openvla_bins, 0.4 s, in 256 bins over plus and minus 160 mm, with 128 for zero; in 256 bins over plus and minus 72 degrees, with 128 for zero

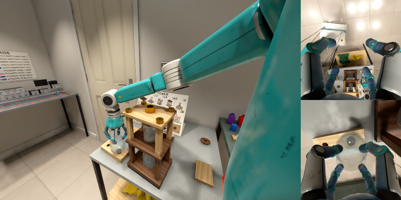R -172 192 516, -1 94 35, 3 35 -94, 48, tips 0 -30 122, 30 0 122, 0 32 122, -31 0 122. L -383 19 -194, 0 94 35, -98 6 -17, 77, tips 0 45 123, 45 0 123, 0 -46 123, -46 0 123. Base. Head -50 20. Camera 486, 0 -94 -34

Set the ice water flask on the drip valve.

128 68 106 128 128 128 68 128 128 128 128 128 128 128 128 128 128 128 128 128 128 128 128 128 128 157 128 128 128 128 128 128 128 128 128 128 128 128 128 128 128 128 128
